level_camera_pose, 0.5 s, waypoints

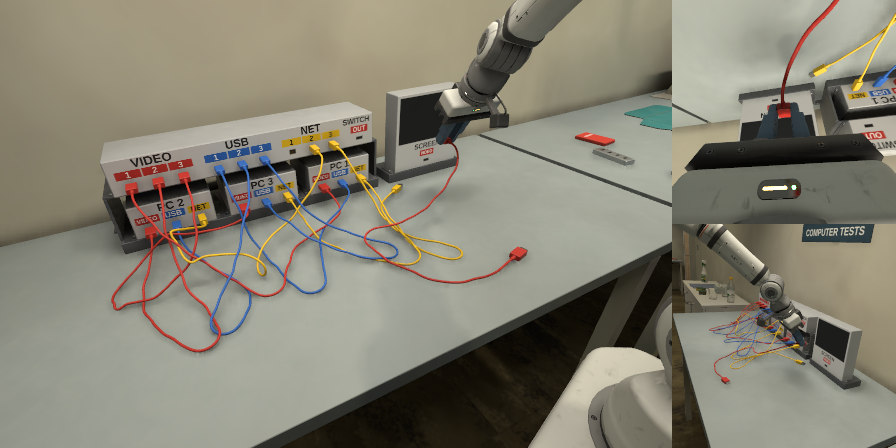R 229 272 776, -20 84 51, -94 -1 -35, 18. Camera 412, -2 53 85, 100 5 0
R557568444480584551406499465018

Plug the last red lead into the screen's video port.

R564587453476583550410500457000
